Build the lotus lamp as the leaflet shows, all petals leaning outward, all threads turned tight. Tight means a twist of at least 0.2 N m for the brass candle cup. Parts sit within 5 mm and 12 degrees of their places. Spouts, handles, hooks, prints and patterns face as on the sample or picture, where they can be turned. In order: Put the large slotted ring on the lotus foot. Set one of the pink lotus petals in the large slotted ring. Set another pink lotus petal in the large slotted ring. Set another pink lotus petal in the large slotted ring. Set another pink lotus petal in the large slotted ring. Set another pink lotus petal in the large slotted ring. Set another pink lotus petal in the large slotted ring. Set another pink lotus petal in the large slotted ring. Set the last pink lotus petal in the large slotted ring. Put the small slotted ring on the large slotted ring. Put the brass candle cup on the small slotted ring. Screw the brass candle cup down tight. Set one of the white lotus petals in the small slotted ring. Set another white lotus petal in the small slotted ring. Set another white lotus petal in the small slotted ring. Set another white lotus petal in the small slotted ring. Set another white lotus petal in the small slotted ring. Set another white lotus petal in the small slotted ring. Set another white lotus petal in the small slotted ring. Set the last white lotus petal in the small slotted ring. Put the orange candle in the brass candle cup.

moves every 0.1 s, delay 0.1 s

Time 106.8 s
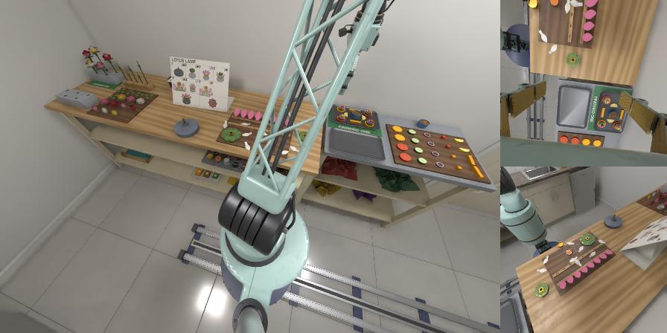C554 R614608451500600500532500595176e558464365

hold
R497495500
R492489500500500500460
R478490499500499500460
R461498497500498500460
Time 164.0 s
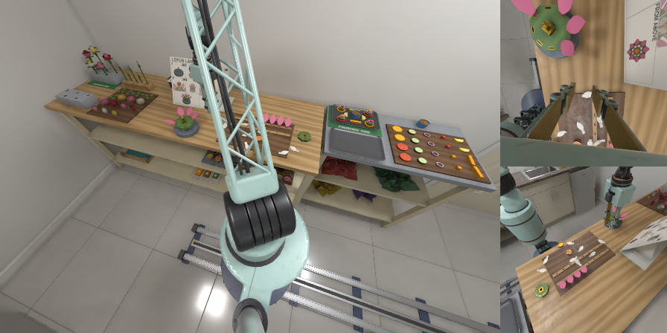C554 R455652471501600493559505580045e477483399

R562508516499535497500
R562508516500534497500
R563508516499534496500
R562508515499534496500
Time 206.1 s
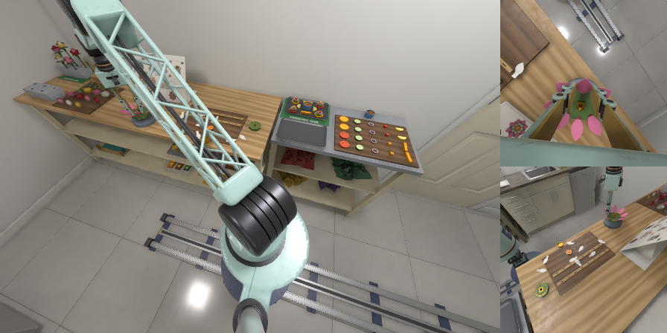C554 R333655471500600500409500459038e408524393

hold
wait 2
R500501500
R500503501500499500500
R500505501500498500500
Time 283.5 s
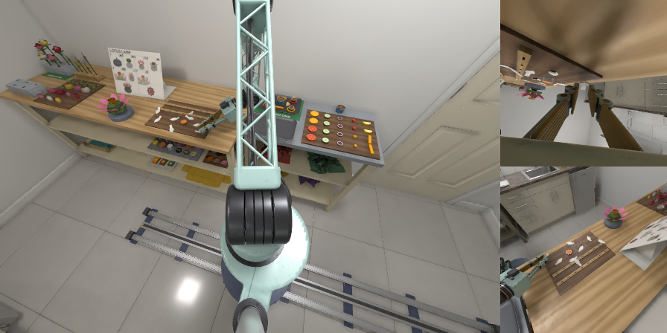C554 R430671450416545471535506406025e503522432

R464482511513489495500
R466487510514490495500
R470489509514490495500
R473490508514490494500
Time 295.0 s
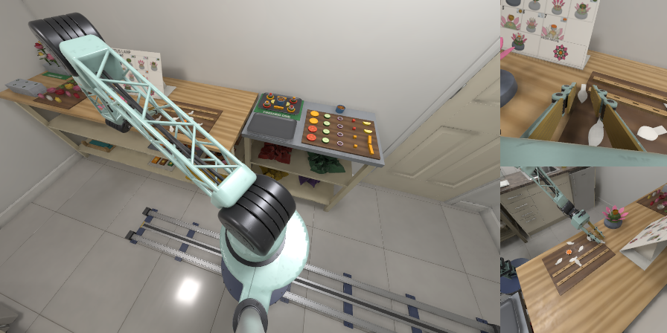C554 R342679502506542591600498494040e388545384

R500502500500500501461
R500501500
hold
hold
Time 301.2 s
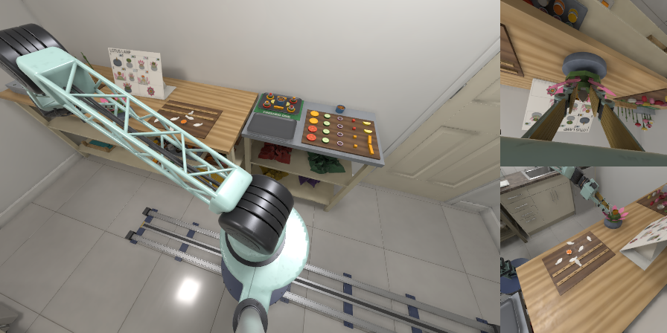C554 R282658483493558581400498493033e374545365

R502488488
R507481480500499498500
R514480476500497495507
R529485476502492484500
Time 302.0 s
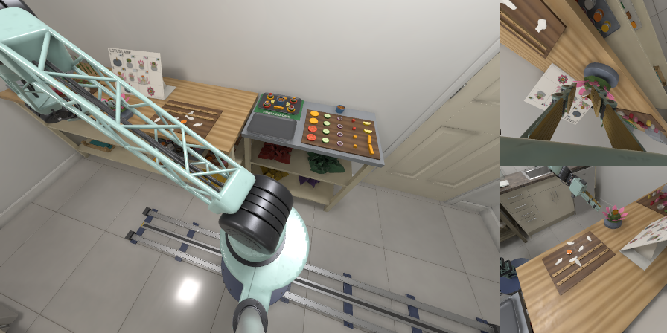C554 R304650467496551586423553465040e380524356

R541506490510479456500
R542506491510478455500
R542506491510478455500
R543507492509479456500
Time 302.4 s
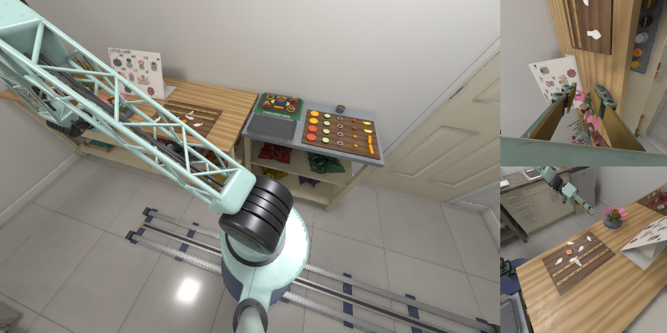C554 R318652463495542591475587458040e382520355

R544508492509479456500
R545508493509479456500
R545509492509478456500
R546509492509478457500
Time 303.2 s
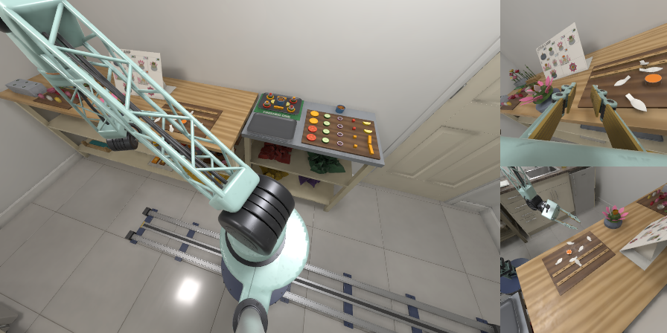C554 R360660455474535590592537512040e394513367

R554515494509477463500
R550519495506483470500
R543523497503489479500
R528523499500495488500
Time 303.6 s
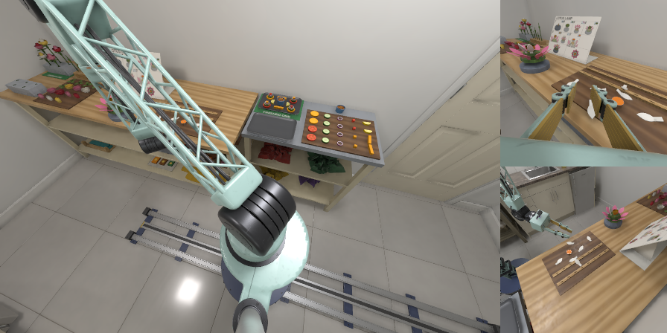C554 R377666453468539586594501535040e403515381

R514521502
R503513502
hold
hold
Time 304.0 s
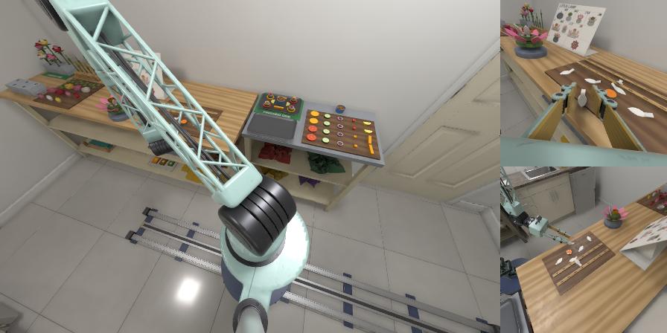C554 R380672453468541586593498535040e403519385

hold
hold
hold
hold
R500505501
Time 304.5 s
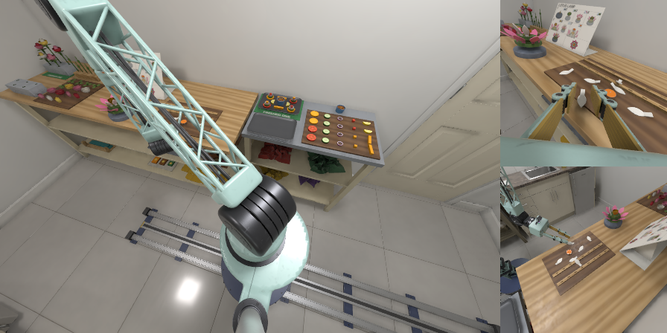C554 R380672453469541586594498535040e403519384

R500511501
R500514502499500500500
R500512502
R500510502
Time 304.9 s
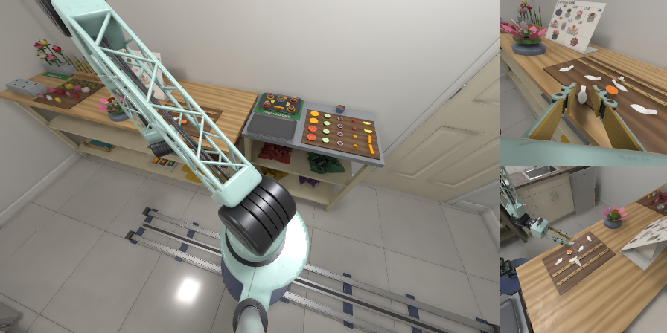C554 R380677454469542585594498535040e402523386

R500508501
R500504501
R500501500500500500461
hold
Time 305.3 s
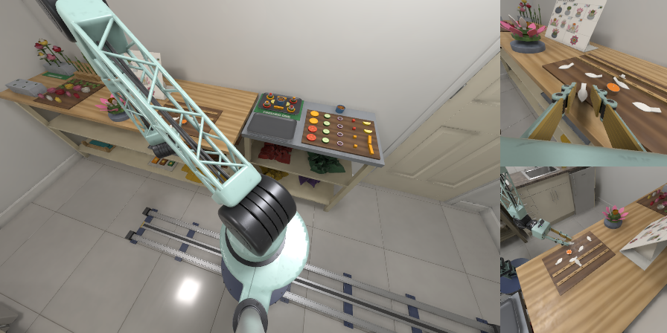C554 R380679454469542585594498535039e401526387

hold
hold
hold
hold
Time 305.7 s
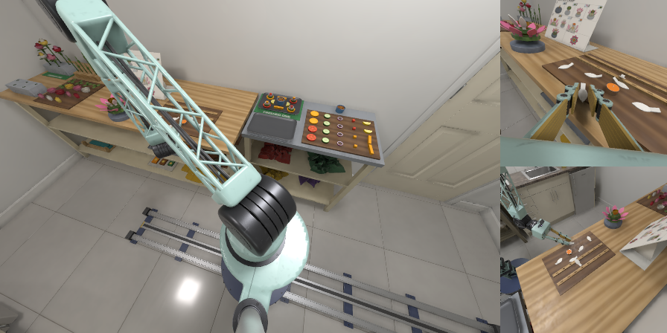C554 R380679454469542585594498535025e401526387

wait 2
R500499500
R499493500
R497484502
R489475506501496500500
R480471511503491498500
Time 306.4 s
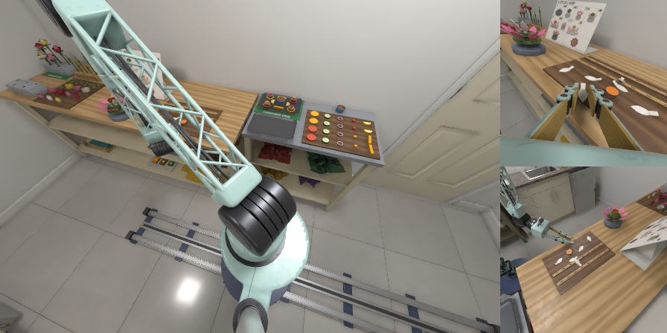C554 R378673455468541585593498537025e404520386

R471473516507481493500
R466478519509472488500
R466483521512466486500
R468485519515463485500
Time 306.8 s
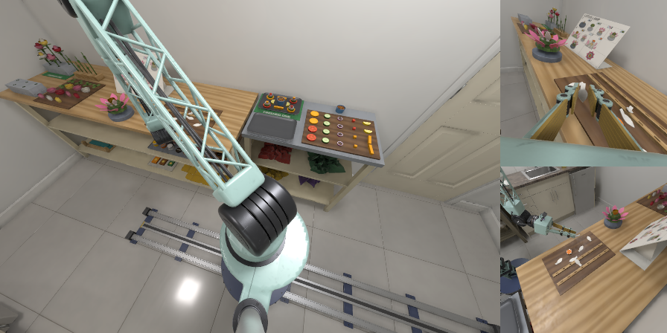C554 R364663464445538574570473566025e415513392

R470487519518463486500
R471488519520464486500
R472489518523465487500
R473490518526466487500
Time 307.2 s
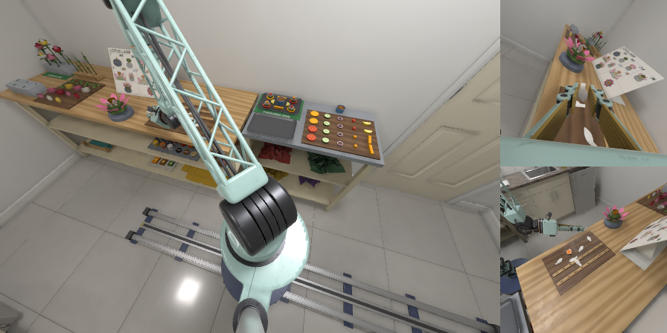C554 R352658471424534555531444577025e430514404

R473492517528468488500
R473492517529469489500
R474492517531470490500
R475492517533470490500
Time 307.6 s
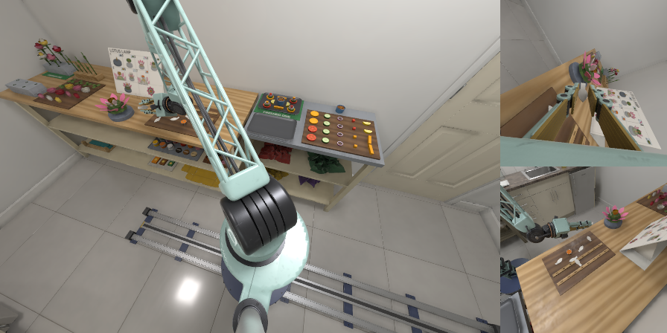C554 R340654479409531529484412544025e438519412

R475493516534472490500
R474492515535473491500
R474492514536473491500
R474493515537474492500
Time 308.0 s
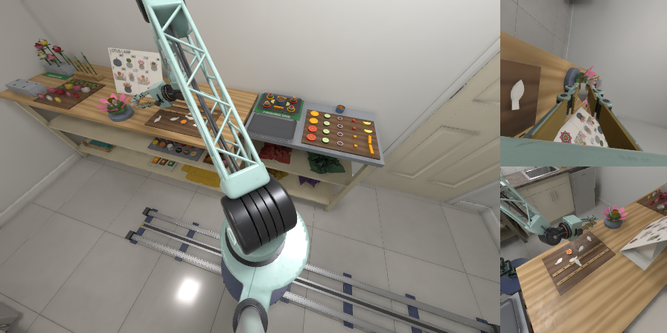C554 R329651486407535507464408486025e440525417

R474492515538475492500
R474493514538475492500
R474493513538476492500
R474493513538476493500
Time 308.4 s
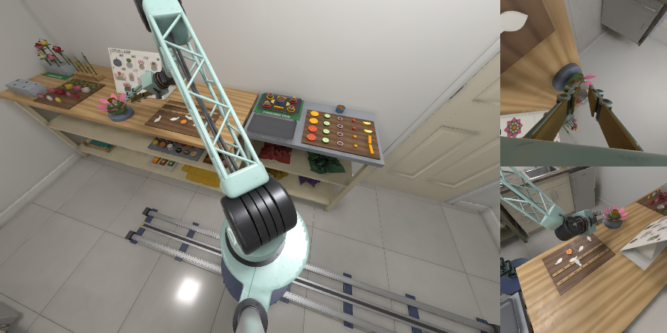C554 R320648491411545495469431435025e437531418

R473493512538476493500
R471494513538477493500
R466496515536478494500
R464499516533481495500
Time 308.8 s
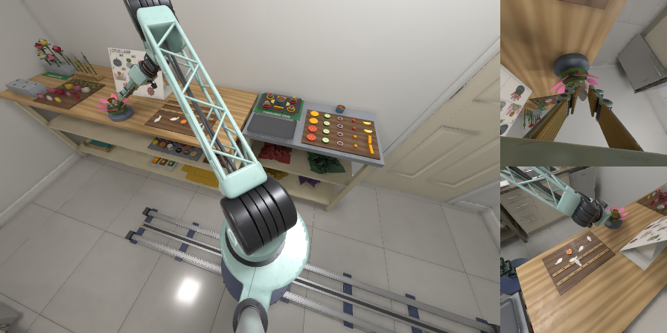C554 R308645497419558491495478403025e429537417

R469509514523488498500
R476516510513494501500
R487518506506499502500
R495515502
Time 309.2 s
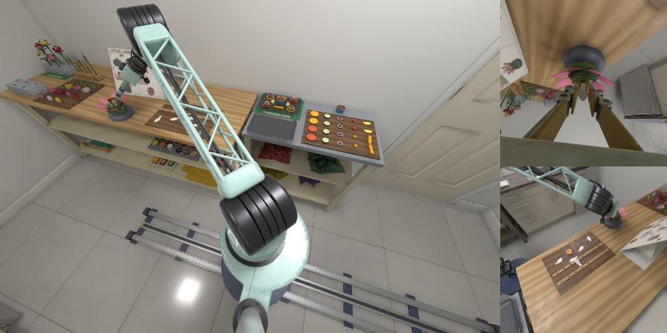C554 R298650501422563494509501400025e423548417

R500508499
hold
hold
R500500500
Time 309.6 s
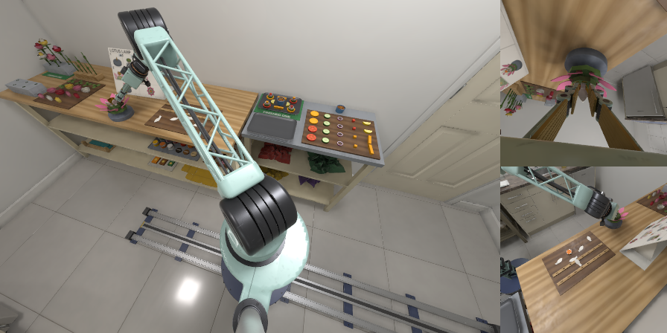C554 R298652501422562495507501400025e422548417

hold
hold
hold
hold
R500502500498498502500
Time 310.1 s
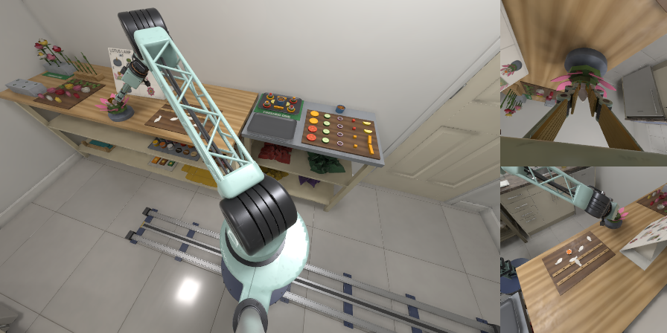C554 R298652501422562495507501400025e422548417

R500503501495497503500
R501505501495497504500
R501505500496498504500
R501505500
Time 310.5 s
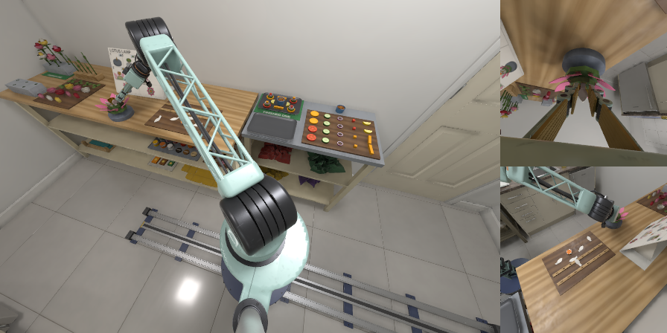C554 R298654502419558489511496401025e423555420

R500505501
R500507500
R499508500
R500501500500500500500
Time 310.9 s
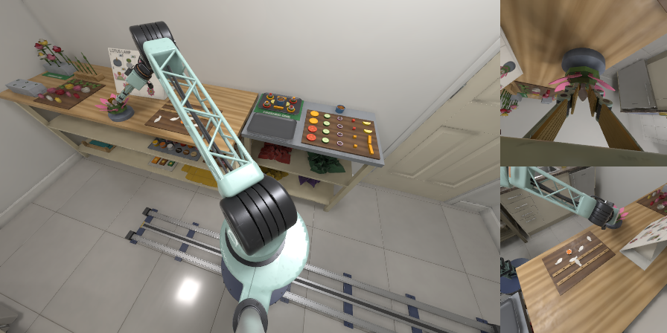C554 R298655502418556488511495401025e424557422

R499500500500500499500
hold
hold
hold
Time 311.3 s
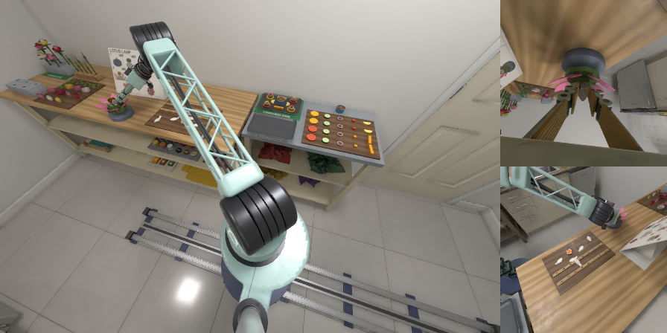C554 R298654502419557488511495401025e423557421

hold
R500501500
R500502500500500499500
R500505500
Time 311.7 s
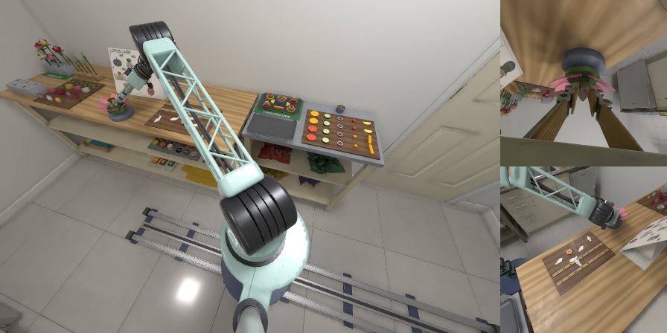C554 R298654502419557488511495401025e423557421

R500507500500500499500
R500501500500500500500
hold
R499500500500500498500
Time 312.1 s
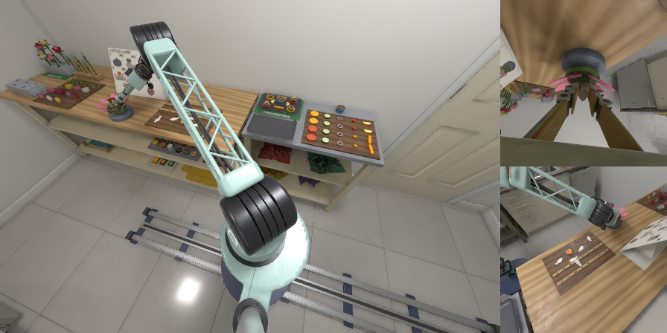C554 R298654502419557488511495401025e424557421

hold
hold
hold
hold
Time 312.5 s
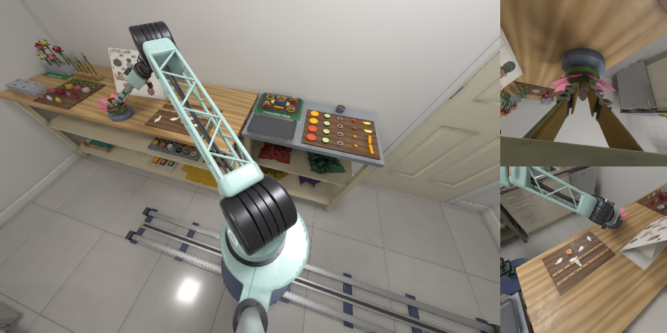C554 R298654502419558488511495401025e423557421

R500500500500500499500
R500498500500500498500
R500498500501500496500
R500499500501501496500
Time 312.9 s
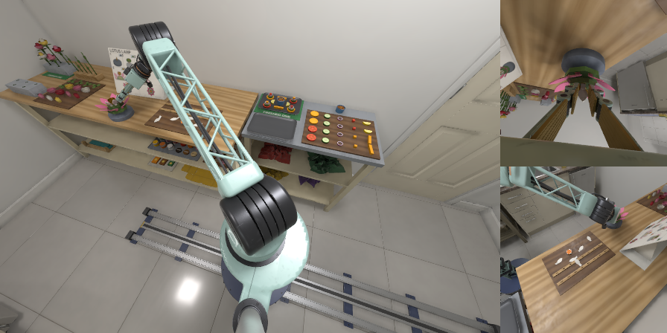C554 R298654502421561488511495401025e423557421

R500502500501501497500
R500504500
R500506500500500499500
R500508500
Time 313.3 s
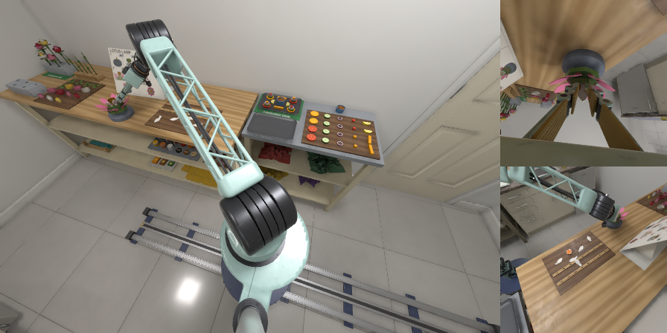C554 R298654502422561489511496401025e422556420

R499500500500500499500
R499500500
hold
hold
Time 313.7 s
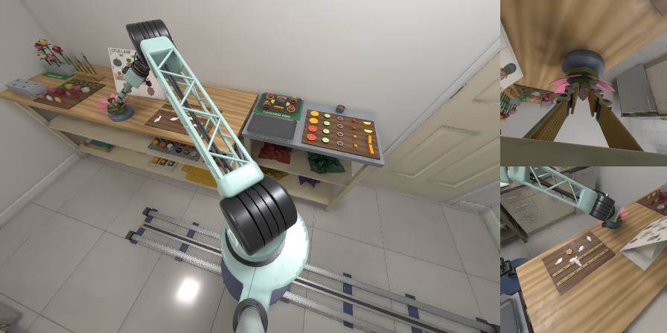C554 R298654502422562489511495401025e422556420

hold
hold
R500501500
R500503500
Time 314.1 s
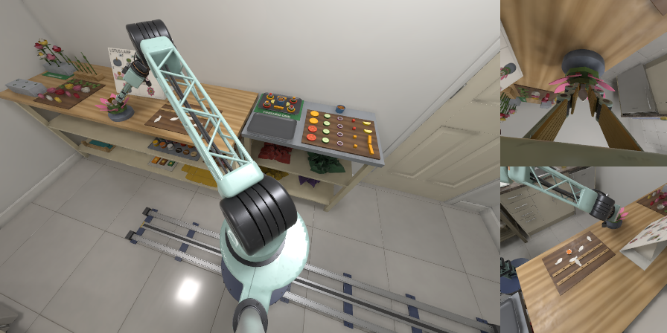C554 R298654502422562489511495401025e422556420

R500505500
R500507500
R500509500
R499500500500500499500
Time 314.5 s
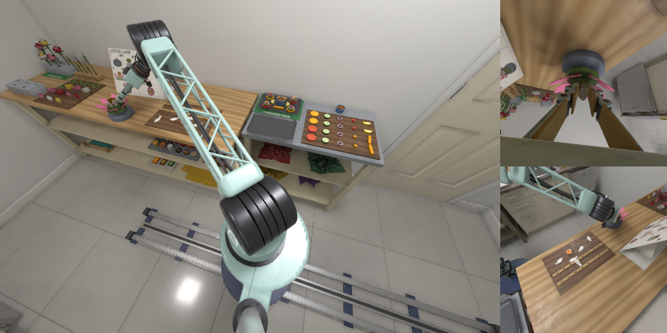C554 R298654502421561489511496401025e423556421

hold
R498500500
hold
hold
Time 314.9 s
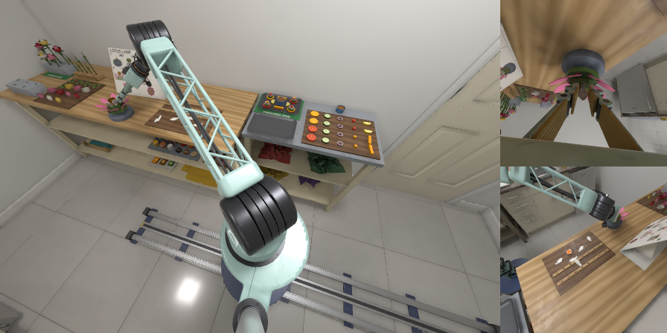C554 R298654502422561489511496401025e422556420

hold
R500500500500500498500
R500498500500500497500
R501497500501500496500
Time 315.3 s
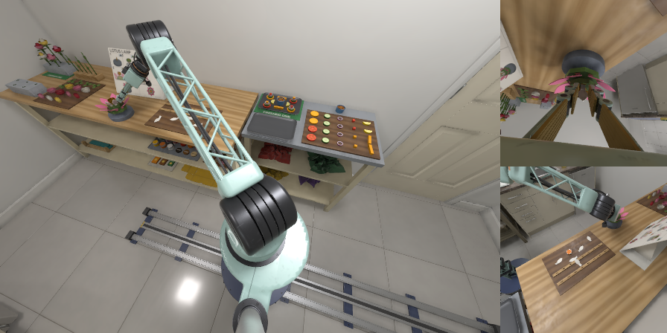C554 R298654502424563489511495401025e422556420

R502497500502500494500
R501498500502500492500
R500502500
R499505500
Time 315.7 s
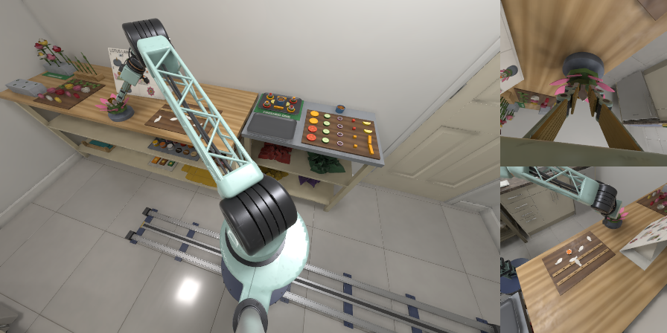C554 R298654502429570490511496401025e420555418

R500506500
R500505500
R500505500
R500505500
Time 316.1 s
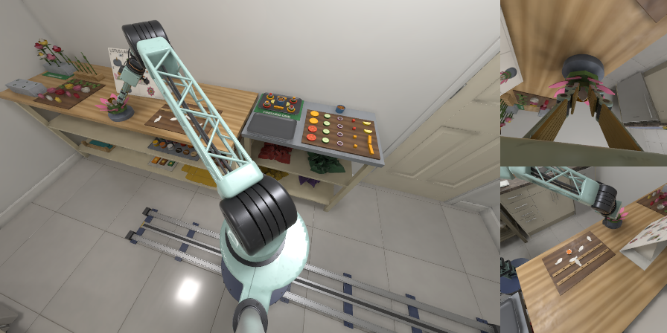C554 R298656502429570490511496401025e420556418

hold
hold
R500502500499500499510
R500502500499500500507
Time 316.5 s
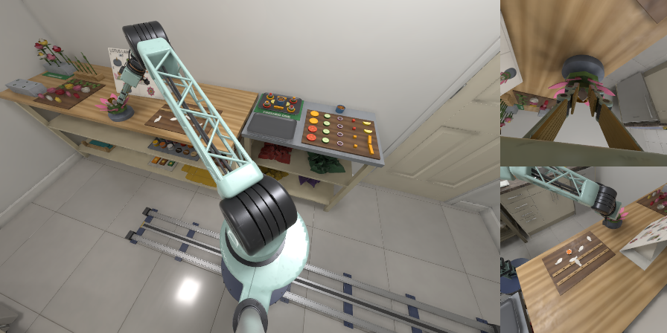C554 R298656502429570489511496401025e420557419

R500502500500500500500
hold
R500499500
hold
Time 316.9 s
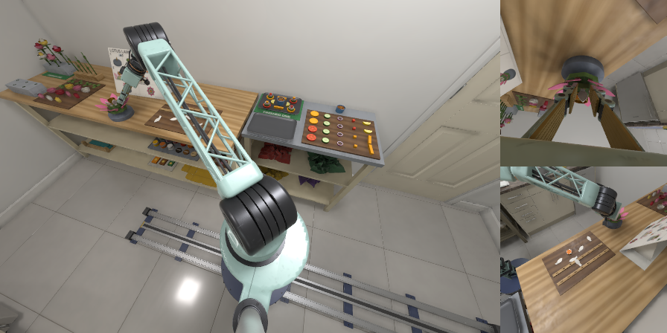C554 R298657502429569489511496401033e420557419

hold
hold
R502498500
R506492501
R513485502
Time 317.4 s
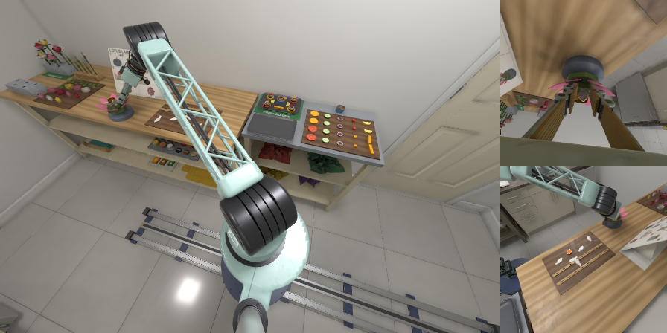C554 R299655502429569490511496401033e421555419

R521479502499501499500
R528479502498504498507
R535484500495509496500
R537491498494513495500
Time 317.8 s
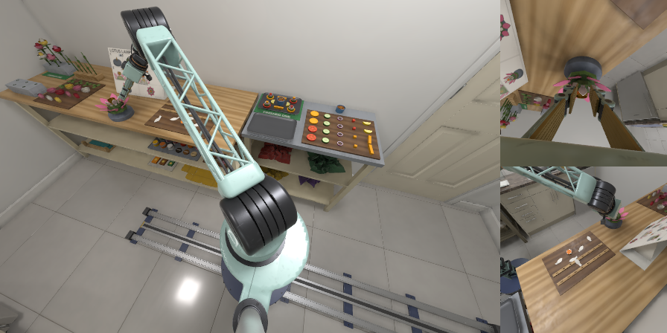C554 R308648503429570492506494400037e427541417

R534496497494515494500
R529499496495516493500
R525501496495517493500
R524500496496517494500
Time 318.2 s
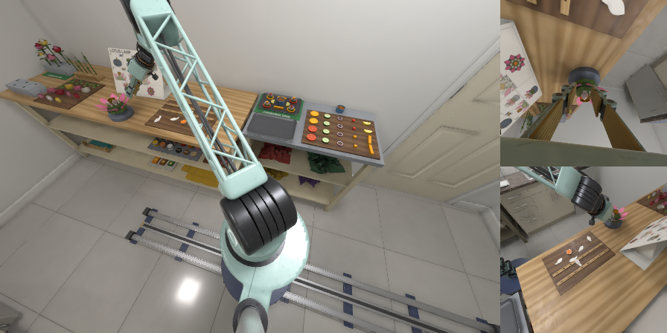C554 R322647502432574502482486403040e433524412

R524501496497517494500
R525502496498518494500
R525502495498518494500
R525502496499518494500
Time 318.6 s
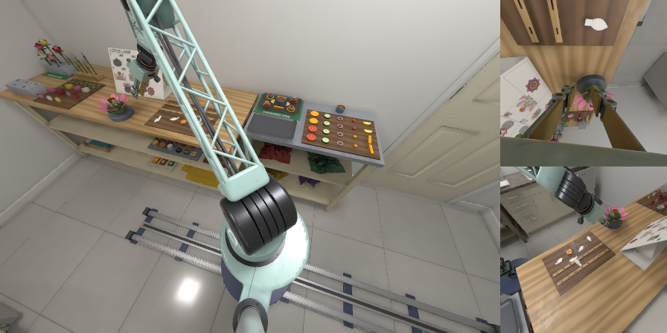C554 R334647500440578517454484413040e435511405

R525503496499518495500
R525503495500518495500
R526504496501519496500
R526504495501519496500
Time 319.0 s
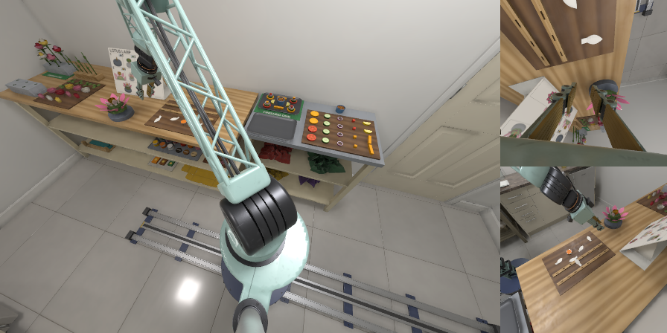C554 R344648498448580530435486425040e436502398

R527505495501519496500
R527506495502518497500
R528506495504518498500
R531508494504519498500
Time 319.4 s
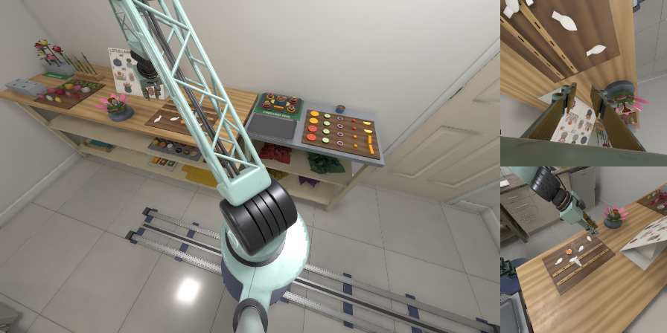C554 R354649497460581544417489445040e435496392

R532509493505519498500
R534511493506519498500
R533512494507518498500
R532511494507518499500
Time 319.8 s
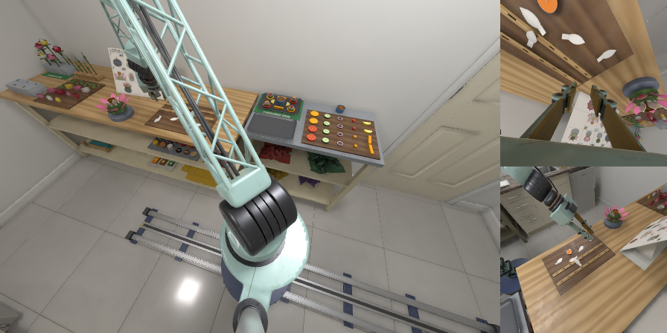C554 R369652495476577560405493470040e433493387

R531510495508518499500
R531510496508518499500
R531511497509518499500
R532512497510517499500
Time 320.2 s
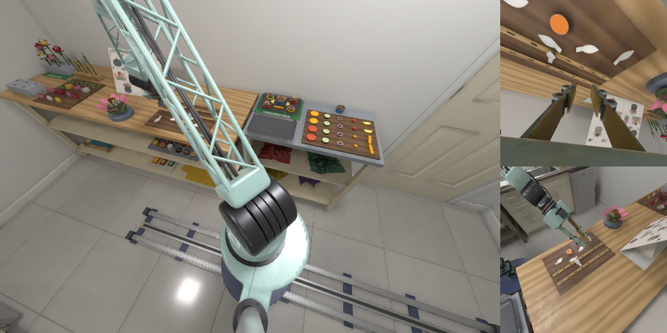C554 R380655493489570570401494490040e428496386

R533513497511517499500
R536517498510516499500
R536522500507513498500
R531524501505510497500
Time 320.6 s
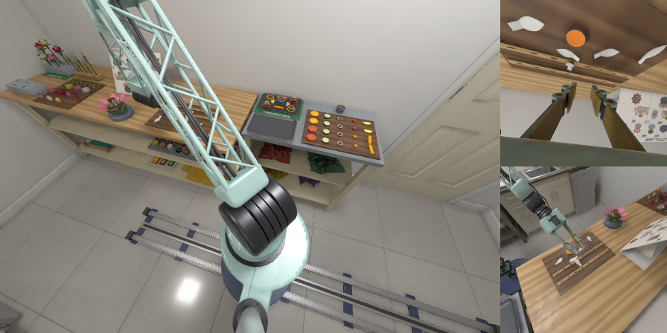C554 R395661491505561579401493511040e422503388

R519523502
R507517502
R502509502500501499500
hold
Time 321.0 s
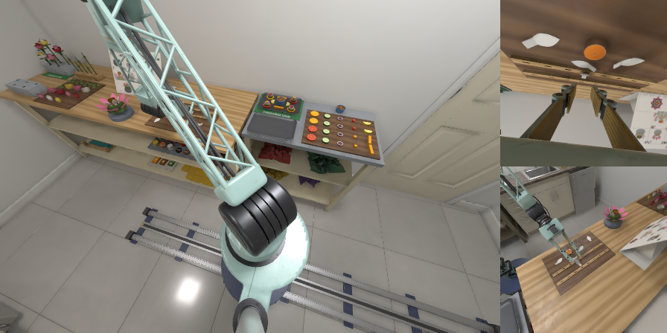C554 R402669492511558581402495517040e420510392

hold
hold
hold
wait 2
R499505501
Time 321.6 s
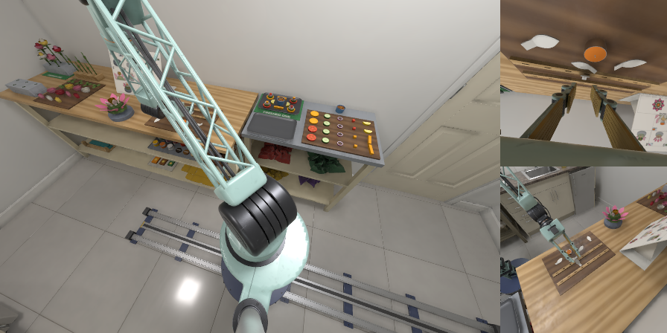C554 R402669492511558581402495517040e419510392

R499510503501501499500
R499514503
R499513503502501499500
R500510502
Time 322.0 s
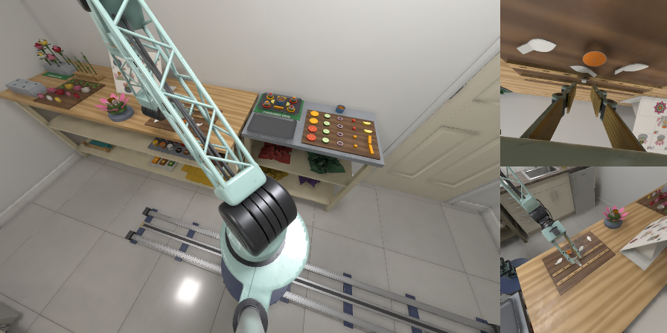C554 R402673493513557581402496518040e417515394

R500508501
R500503500
R500502500500500500461
hold
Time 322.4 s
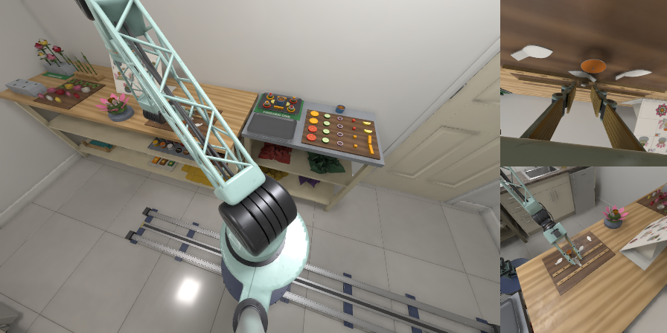C554 R402676494513556582402496519040e416517395

hold
R501501500499500500500
hold
hold
